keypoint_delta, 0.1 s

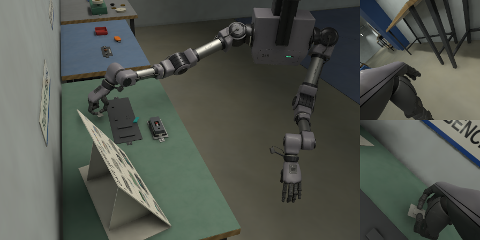R -390 845 1278, -6 100 -4, -88 -8 -47, 2, tips 15 33 109, 22 56 110, 5 45 65, -12 42 58, -27 39 53. L 474 1077 1009, 0 100 0, 11 0 99, 96, tips 15 12 123, 26 -105 124, 5 -106 125, -16 -106 122, -40 -102 103. Base. Camera 1673, 0 57 82, 100 0 0

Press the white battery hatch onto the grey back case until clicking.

R504497499494500497502501502t501505498i500495497m500500499r500500500l500500500 L500500500 B500500500
